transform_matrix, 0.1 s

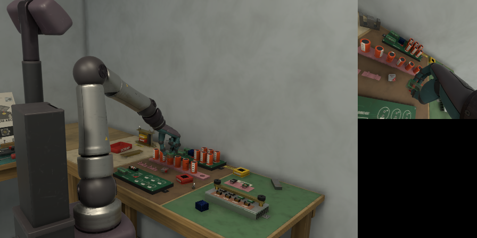R 483 214 121, 0 0 -100, 100 -8 0, 18, tips 15 30 124, 23 62 126, 6 63 125, -10 42 56, -22 42 51. Base. Camera -333 -884 574, 60 77 -22, 79 -62 2
matrix: 0.083 0.997 0.004 0.483 0.997 -0.083 -0.001 0.214 -0.001 0.004 -1.000 0.121; gripper: 0.018; thumb: 0.015 0.030 0.124; index: 0.023 0.062 0.126; middle: 0.006 0.063 0.125; ring: -0.010 0.042 0.056; little: -0.022 0.042 0.051
base: 0.000 0.000 0.000

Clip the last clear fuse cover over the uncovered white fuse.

matrix: -0.040 0.999 0.002 0.434 0.999 0.040 0.003 0.290 0.003 0.002 -1.000 0.113; gripper: 0.003; thumb: 0.017 0.048 0.118; index: 0.022 0.052 0.122; middle: 0.005 0.054 0.122; little: -0.021 0.042 0.051
